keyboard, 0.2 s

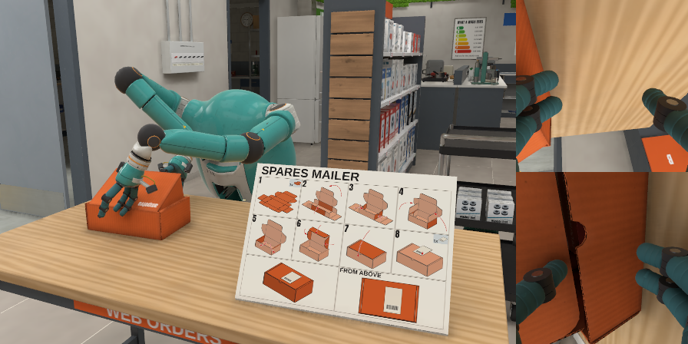R -304 427 1466, -29 58 -76, 22 82 53, 56, tips 0 -37 146, 12 36 147, -12 36 147. L -405 406 1242, -52 86 -2, -29 -19 -94, 66, tips 0 42 145, 12 -43 147, -12 -41 147. Base. Camera 501, 0 24 97, 100 1 0

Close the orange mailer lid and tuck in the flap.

R> f1 L> r2 w1 z4
